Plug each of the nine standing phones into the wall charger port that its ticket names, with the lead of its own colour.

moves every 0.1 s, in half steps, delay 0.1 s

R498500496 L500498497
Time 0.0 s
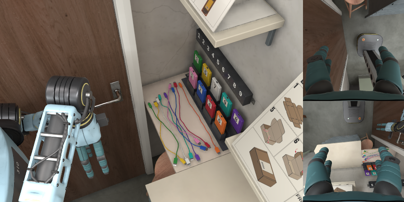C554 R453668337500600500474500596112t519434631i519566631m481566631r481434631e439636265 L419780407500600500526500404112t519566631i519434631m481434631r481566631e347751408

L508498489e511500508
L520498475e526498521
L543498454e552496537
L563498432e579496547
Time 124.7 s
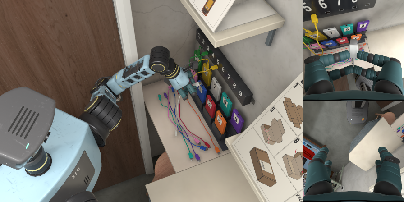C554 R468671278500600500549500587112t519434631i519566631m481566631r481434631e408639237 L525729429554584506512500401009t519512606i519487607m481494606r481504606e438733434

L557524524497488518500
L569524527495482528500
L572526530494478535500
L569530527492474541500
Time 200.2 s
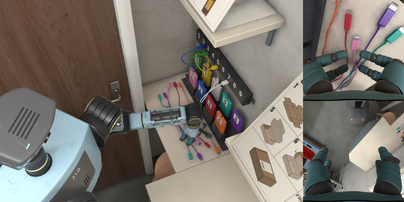C554 R468671278500600500549500587112t519434631i519566631m481566631r481434631e408639237 L528807423504599510435510425022t519519609i519481609m481481609r481519609e450754410

L500508503493514507500
L500514503489520509500
L500516503487520511500
L500522503491514509500
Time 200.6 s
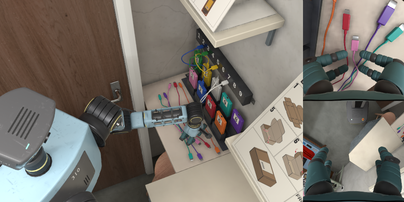C554 R468671278500600500549500587112t519434631i519566631m481566631r481434631e408639237 L529808423502600506430506429022t519519609i519481609m481481609r481519609e452754412

L499528502
L500522503499504502500
L502512504498502499500
L505506506496500495500
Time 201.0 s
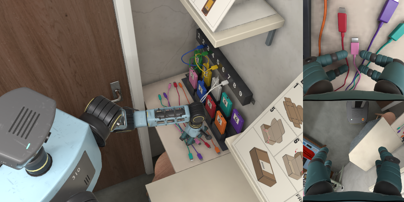C554 R468671278500600500549500587112t519434631i519566631m481566631r481434631e408639237 L529813424498600503426500433022t519519609i519481609m481481609r481519609e454753412

L507506507491500491500
L505510506
L502514504
hold
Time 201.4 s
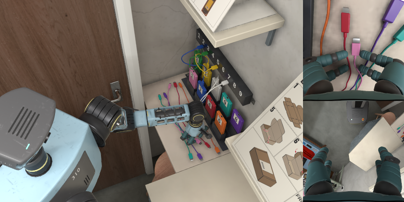C554 R468671278500600500549500587112t519434631i519566631m481566631r481434631e408639237 L530814425501600499426500433021t519519609i519482608m481481609r481519609e454753412

Li500498502
Lt500495500i500503502m500504501r500496501
hold
L498510499t500495500i500503502m500504501r500496501
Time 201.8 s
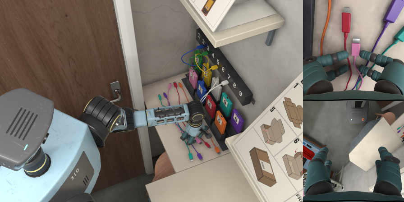C554 R467671278500600500549500587112t519434631i519566631m481566631r481434631e408639237 L530814425502600499425501433018t519518609i519483607m481482609r481518608e455753412

Lt500496500i500498502m500504501r500496501
Lt500495497i500506497m500507496r500493496
Lt500490493i500514491m500514490r500487490
Lt500489491i500518488m500515487r500485487
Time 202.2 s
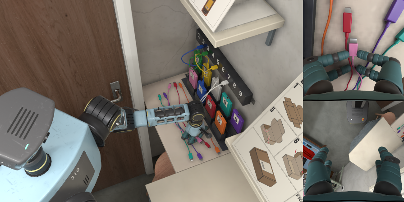C554 R467671278500600500549500587112t519434631i519566631m481566631r481434631e408639237 L531814425502600499426501433012t519513609i519485607m481488608r481512608e455753412

L496506499t500490493i500515492m500510493r500491494
L496502499t500491495i500512494m500506496r500494497
L496500499t500492495i500511495m500505497r500496498
L496494499t500493496i500510496m500504497r500496498
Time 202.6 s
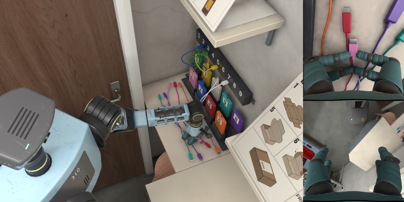C554 R468671278500600500549500587112t519434631i519566631m481566631r481434631e408639237 L531815425502600498426501433009t519512608i519487605m481493605r481507604e455753412

L496486499t500494497i500509497m500504498r500497499
L496474499i500508497m500503498r500498499
L496464499500500500500t500495498i500508497m500502499r500499500
L497462498t500497499i500506498m500501500r500500501
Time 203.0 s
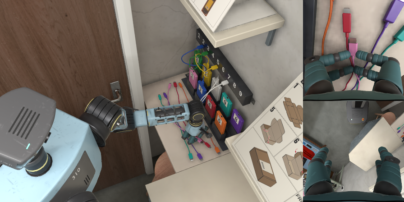C554 R468671278500600500549501587112t519434631i519566631m481566631r481434631e408639237 L531813425502600498425500433007t519511607i519487608m481492606r481507605e454753412

L498464499i500505498r500501501
L498472499t500495498i500508495m500503498r500498499
L498480499i500509494m500504497r500497498
Lt500494497m500504497r500496498
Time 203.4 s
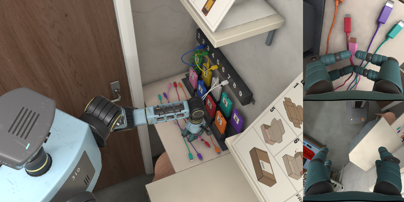C554 R468671278500600500549500587112t519434631i519566631m481566631r481434631e408639237 L530807425502600498425500433007t519510608i519487609m481493606r481507606e454753413

Li500511493m500504497
L497496500t500493496m500505498r500496498
Li500512492m500505497r500495497
Lt500492495i500513491m500506496
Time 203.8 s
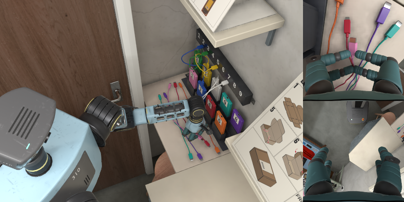C554 R468671278500600500549501587112t519434631i519566631m481566631r481434631e408639237 L531806425502600498425500433007t519510609i519487610m481494606r481506606e454752413

Li500514490r500494496
L498502499t500492494i500515489m500507495r500493495
L498514499
L498528499t500491493i500516487m500508494r500492494
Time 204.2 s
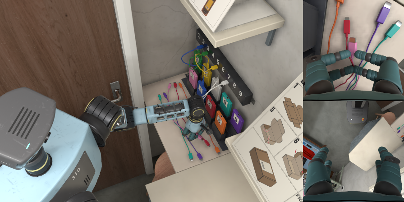C554 R468671278500600500549500587112t519434631i519566631m481566631r481434631e408639237 L530806425502600498426500433006t519509609i519487611m481494606r481505606e454752413

L496534499
L496530499i500517487
L496520499t500495496i500512490m500504497r500497497
Lt500503499i500503495m500495501r500506501
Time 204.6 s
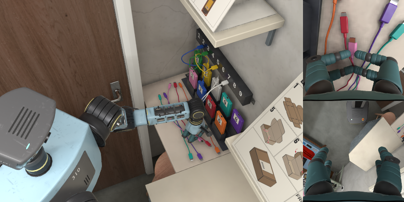C554 R468671278500600500549500587112t519434631i519566631m481566631r481434631e408639237 L530811425501600498425500433006t519509608i519487611m481494606r481505606e454753413

L498502499t500508500i500496498m500489503r500512503
Lt500508501i500494499m500489503r500511503
Lt500507501m500492502
Lt500502501
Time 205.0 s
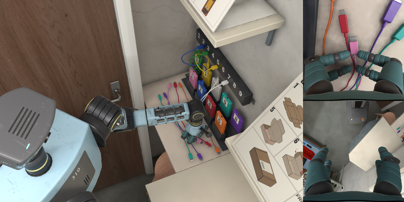C554 R468671278500600500549500587112t519434631i519566631m481566631r481434631e408639237 L530812425502600498425500433015t519516608i519485608m481486608r481514608e454753412

Li500499500
L498500499
L500506500500502500500
L502514501500504500500
L500516500
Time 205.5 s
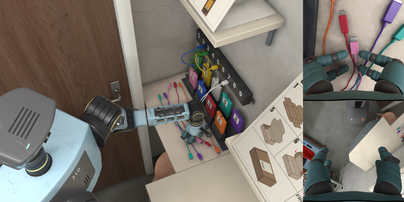C554 R468671278500600500549500587112t519434631i519566631m481566631r481434631e408639237 L531813425502600498425500434020t519518609i519482609m481482609r481517609e455753412

L500514500500504500500
L497510500
Lm500499501r500501501
Lt500495500i500505500m500504501r500496501
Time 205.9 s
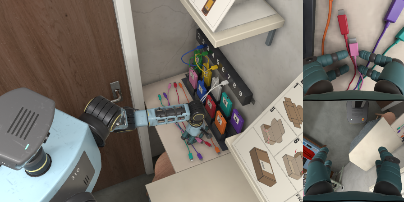C554 R467671278500600500549500587112t519434631i519566631m481566631r481434631e408639237 L531814425502600498424500435019t519518609i519482609m481483608r481517608e455753412

hold
Lr500496501
Lt500502500i500499500m500504501r500496501
Li500499500m500504501r500496501
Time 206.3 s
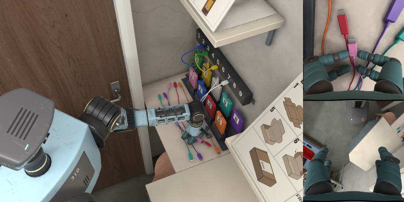C554 R468671278500600500549500587112t519434631i519566631m481566631r481434631e408639237 L531814425502600499424500435013t519514609i519485609m481486608r481514608e455753412

Lm500504501r500496501
Lt500501501m500504501r500496501
Lm500504501r500496501
Lm500504501r500496501
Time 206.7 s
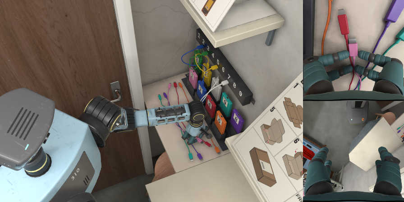C554 R468671278500600500549500587112t519434631i519566631m481566631r481434631e408639237 L531815425501600499424500435015t519515608i519484608m481491608r481509608e455753412

Lm500504501r500496501
Lt500498499i500503499m500503499r500498499
Lt500493495i500511493m500510492r500490492
Lt500488491i500518486m500516485r500484485
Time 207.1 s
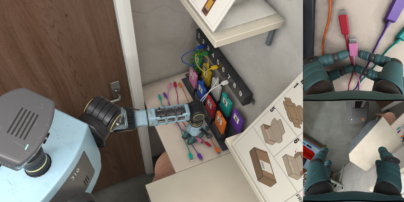C554 R468671278500600500549500587112t519434631i519566631m481566631r481434631e408639237 L531814425501600499424500435015t519515609i519484608m481492609r481508609e455753412

Lt500488491i500518485m500517484r500483484
Lr500484486
Lm500516486
L497502498
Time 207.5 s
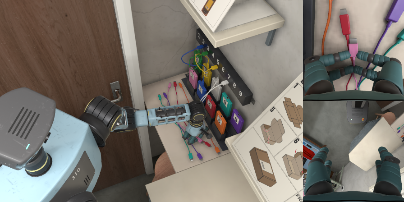C554 R468671278500600500549500587112t519434631i519566631m481566631r481434631e408639237 L531815425501600499424500435009t519513606i519487607m481494607r481505606e455753412

L497500498
L497496498
L497486498
L496474499
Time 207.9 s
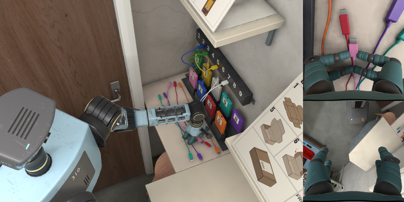C554 R468671278500600500549500587112t519434631i519566631m481566631r481434631e408639237 L531815425501600498424500435009t519512606i519487607m481494607r481505607e455753412

L496458499
L497450500
L497458500
hold
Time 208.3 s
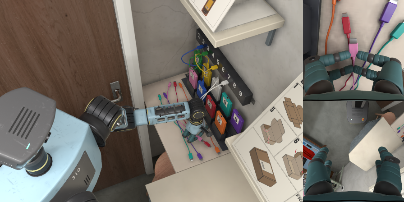C554 R468671278500600500549501587112t519434631i519566631m481566631r481434631e408639237 L531810425501600498424500435009t519513606i519487607m481494607r481505607e454753413

hold
hold
hold
hold
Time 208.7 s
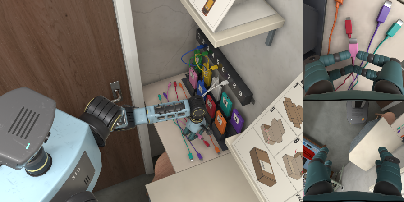C554 R468671278500600500549500587112t519434631i519566631m481566631r481434631e408639237 L531807425501600498424500435009t519513606i519487607m481494607r481505607e455752414

Lt500490494i500516488m500515486r500486488
Lt500494497i500511494m500508493r500494494
Lt500498502i500504501m500498500r500503501
L498496499t500499502i500501501m500494501r500507502
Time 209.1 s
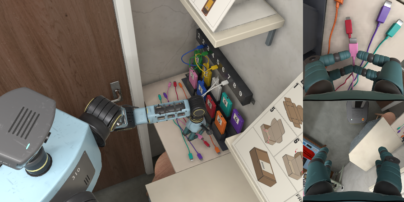C554 R468671278500600500549500587112t519434631i519566631m481566631r481434631e408639237 L531807425501600498424500435010t519513607i519487608m481494608r481505607e455752414

L498490499t500499502i500501501m500493502r500507503
L498484499t500498500i500502499m500495501
L497478500i500503499m500498501r500502501
L497474500t500497499i500504498
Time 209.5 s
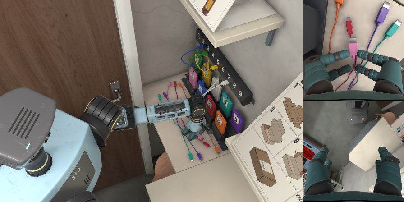C554 R468671278500600500549501587112t519434631i519566631m481566631r481434631e408639237 L531805425501600498424500435012t519514610i519485610m481487609r481512609e455752414

L498476499
L497484498i500505498m500501500
Lt500497498
Li500506497
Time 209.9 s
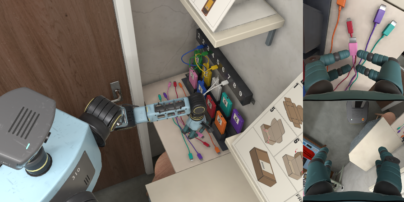C554 R468671278500600500549501587112t519434631i519566631m481566631r481434631e408639237 L531802425501600498424500435012t519513610i519485611m481487609r481512610e455752414

Lt500498498i500502498m500505500r500495499
L497496500
Lt500499499m500505500r500495500
Lm500505500r500495500
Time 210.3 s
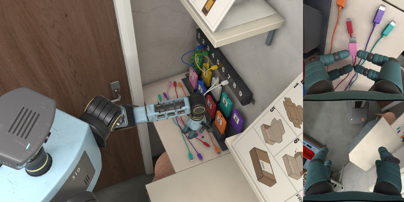C554 R468671278500600500549501587112t519434631i519566631m481566631r481434631e408639237 L531802425501600498424500435012t519513610i519485610m481492609r481508609e455752414

Lt500496497i500506496m500503497r500497497
Lt500491493i500514490m500510491r500491491
Lt500486489i500520483m500516484r500484484
Lt500486489i500521482m500516484r500484485
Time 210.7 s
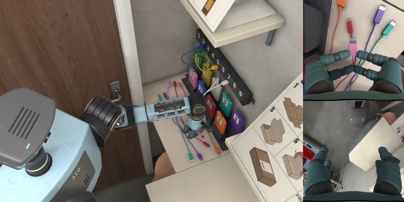C554 R468671278500600500549500587112t519434631i519566631m481566631r481434631e408639237 L531802425501600498424500435010t519512608i519486609m481495607r481506607e455752415

hold
hold
L491480499507500497500
L483462500516498492500
L466440510533486482500
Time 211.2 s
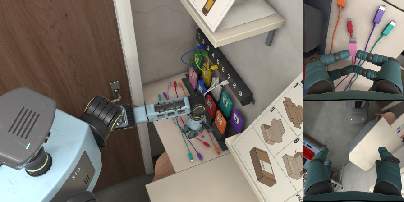C554 R468671278500600500549501587112t519434631i519566631m481566631r481434631e408639237 L531801425502600499424500435009t519511608i519486609m481495607r481505607e454752415

L450424525547472472500
L435412547555456461500
L428406566558446450500
L428406586551442446500
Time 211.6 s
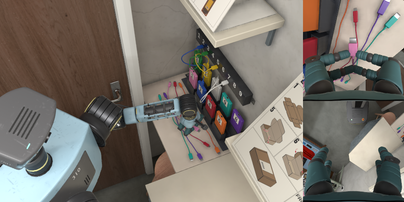C554 R468671278500600500549501587112t519434631i519566631m481566631r481434631e408639237 L525791429513597521434525429009t519511608i519486609m481495607r481505607e442752414

L432408599542442444500
L439408609530446448500
L446408614519448450500
L451408617506450457500e479496488
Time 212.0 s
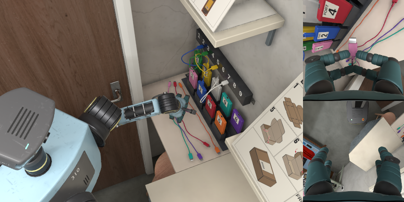C554 R468671278500600500549500587112t519434631i519566631m481566631r481434631e408639237 L514774447530580552474559423009t519511608i519486609m481495607r481505607e424750407

L455406618497452463500e507498507
L462404618489454467500e532500528
L466404616486456468500e550498541
L472402615485456470500e560494553
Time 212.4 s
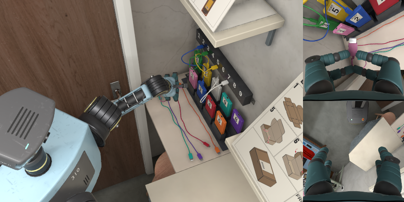C554 R468671278500600500549500587112t519434631i519566631m481566631r481434631e408639237 L508761463532575558504560420009t519511608i519486609m481495607r481505607e425750408

L475402610485456472500e567486561
L478404602487458473500e569478565
L482406593487460476500e568470563
L485412583489464477500e565466561
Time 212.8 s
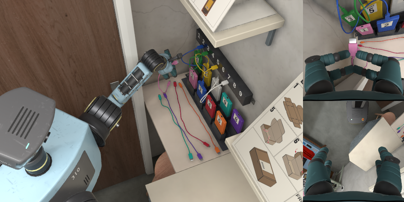C554 R468671278500600500549500587112t519434631i519566631m481566631r481434631e408639237 L504745481530576558532550419009t519511608i519486609m481495607r481505607e435748417

L488414572490466480500e561462559
L491420557490468480500e554462551
L494426540493472483500
L495438524495480487500
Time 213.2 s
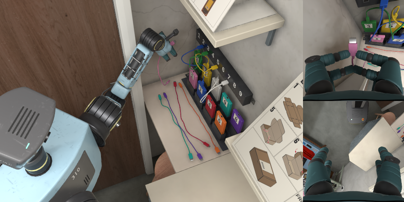C554 R468671278500600500549500587112t519434631i519566631m481566631r481434631e408639237 L502732494527576558552539424009t519511608i519486609m481495607r481505607e445743426

L497450510
L498466503
hold
hold
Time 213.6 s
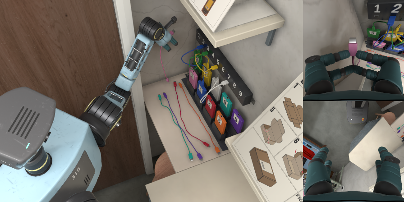C554 R468671278500600500549500587112t519434631i519566631m481566631r481434631e408639237 L502723497527576559561534428009t519511608i519486609m481495607r481505607e450738431

hold
hold
hold
hold
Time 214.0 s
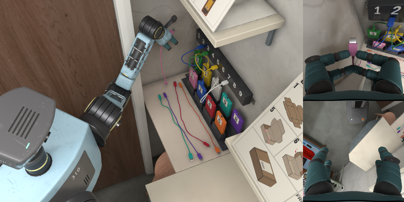C554 R468671278500600500549500587112t519434631i519566631m481566631r481434631e408639237 L502723497526576559561534428009t519511608i519486609m481495607r481505607e450738431

L508512503499500502500
L523526509496502502500
L544534514484508506500
L562536517473514510500
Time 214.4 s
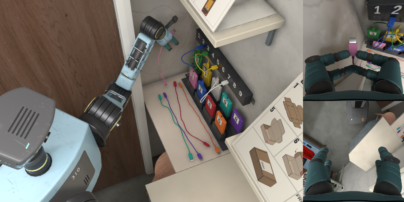C554 R468671278500600500549500587112t519434631i519566631m481566631r481434631e408639237 L503724498526577558561534428009t519511608i519486609m481495607r481505607e451738431

L570538518461520514500
L572544517453524518500
L562552513449528520500
L552554510449532520500
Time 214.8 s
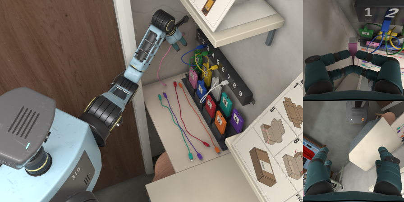C554 R468671278500600500549500587112t519434631i519566631m481566631r481434631e408639237 L514731501525588541551524418009t519511608i519486609m481495607r481505607e459731436

L540548506457530516500
L531536505465524512500
L519522501478516506500
hold
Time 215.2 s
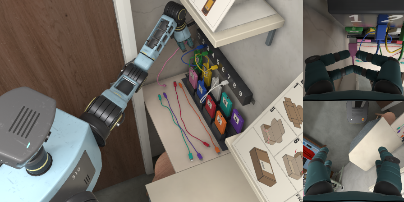C554 R468671278500600500549500587112t519434631i519566631m481566631r481434631e407639237 L522740502519597513536505407009t519511608i519486609m481495607r481505607e469719440

hold
hold
hold
hold
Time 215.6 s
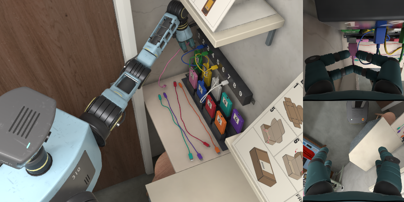C554 R468671278500600500549500587112t519434631i519566631m481566631r481434631e407639237 L524741502518598507532501405009t519511608i519486609m481495607r481505607e471716441

hold
hold
hold
hold
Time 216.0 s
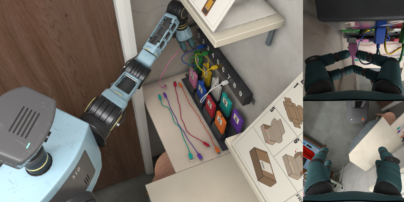C554 R468671278500600500549500587112t519434631i519566631m481566631r481434631e407639237 L524742502518598507532501405009t519511608i519486609m481495607r481505607e471716441

hold
hold
hold
hold
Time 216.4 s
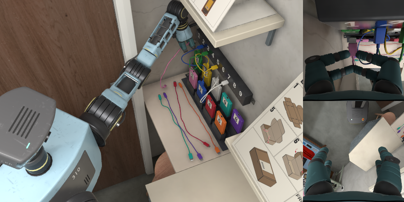C554 R468671278500600500549500587112t519434631i519566631m481566631r481434631e407639237 L524741502518598507532501405009t519511608i519486609m481495607r481505607e471716441

hold
hold
hold
hold
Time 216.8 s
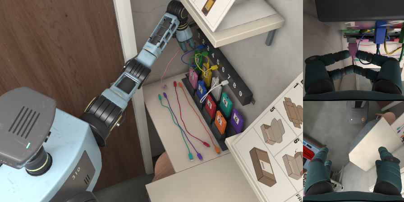C554 R468671278500600500549501587112t519434631i519566631m481566631r481434631e407639237 L524741502518598507532501405009t519511608i519486609m481495607r481505607e471716441

hold
hold
L502498504498500503500
L505496506497500508500
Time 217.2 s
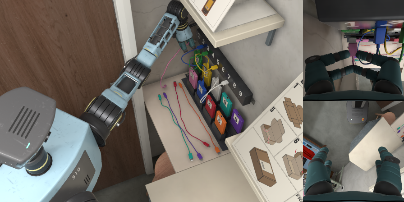C554 R468671278500600500549500587112t519434631i519566631m481566631r481434631e407639237 L524741502518598507532501405009t519511608i519486609m481495607r481505607e471716441

L505496506497500508500
L505496503
L503498502
L502498501
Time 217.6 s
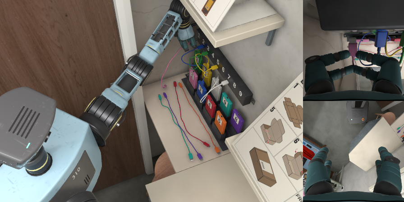C554 R468671278500600500549500587112t519434631i519566631m481566631r481434631e407639237 L525741503514599506532501405009t519511608i519486609m481495607r481505607e473711441

L503498502502500497500
L506498502503500492500
L509498504504500488500
L510500503506500485500
